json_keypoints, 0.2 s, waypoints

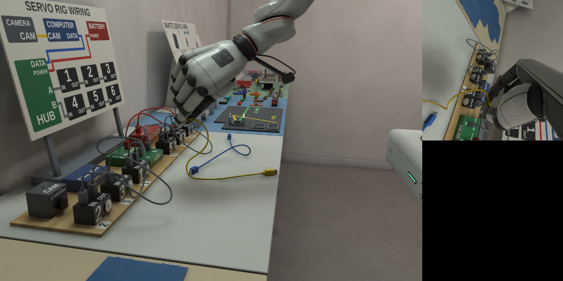R 646 -28 161, 62 -24 -75, 36 93 0, 0, tips 30 55 176, 31 86 179, 8 53 98, -14 52 85, -30 52 79. Base. Camera 402 775 344, 21 -94 -28, -98 -22 1
{"arm": {"points": [572.0, 1.3, 250.1, 642.8, -37.0, 160.6, 650.1, -18.4, 160.6], "thumb": [30.3, 54.9, 175.8], "index": [30.5, 86.4, 178.7], "middle": [7.9, 52.5, 97.7], "ring": [-13.9, 52.2, 85.1], "little": [-30.0, 52.2, 79.4]}, "base": [0.0, 0.0, 0.000]}

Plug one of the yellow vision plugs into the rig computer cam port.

{"arm": {"points": [572.0, 1.3, 250.2, 642.7, -37.0, 160.6, 650.0, -18.4, 160.6], "thumb": [32.8, 69.0, 170.7], "index": [29.6, 71.6, 173.8], "ring": [-14.0, 51.5, 85.7], "little": [-29.1, 52.3, 79.4]}}
